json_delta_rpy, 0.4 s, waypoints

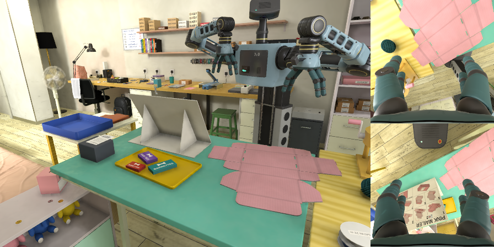R 348 20 367, 0 0 -100, 0 100 0, 112, tips 19 -66 131, 19 66 131, -19 66 131, -19 -66 131. L 336 433 324, 0 0 -100, 0 -100 0, 112, tips 19 66 131, 19 -66 131, -19 -66 131, -19 66 131. Base. Camera 1171 894 493, -52 -79 -32, -83 56 -3

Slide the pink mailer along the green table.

{"right": {"position": {"x": -0.1, "y": -0.1, "z": 0.5}}, "left": {"position": {"x": -0.5, "y": 0.1, "z": 1.1}, "rotation": {"roll": 0.0, "pitch": -0.1, "yaw": 0.0}}, "base": {"forward": -10.2, "left": -6.9, "turn_left": 7.1}}
